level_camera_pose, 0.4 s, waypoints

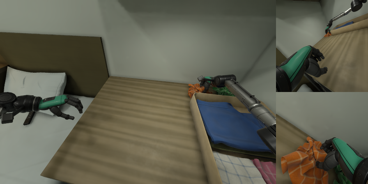R 449 469 582, 5 98 20, 23 -20 95, 48, tips 15 15 124, 21 78 126, 4 79 125, -13 79 122, -27 81 109. L -291 405 316, 48 87 1, -74 42 -52, 31, tips 15 -24 124, 21 -70 125, 4 -70 125, -13 -70 122, -28 -72 109. Base. Head 0 32. Camera 1284, 0 65 76, 100 0 0
R612617395505598520523480595048t500500500i500500500m500500500r500500500l500500500 L427601329548587501426542448031t500500500i500500500m500500500r500500500l500500500 B500500500 E500500

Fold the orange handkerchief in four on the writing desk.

R612617395505598520523480595030t501516498i500492499m500495499r500494500l500493500 Li500501500r500501500l500501500
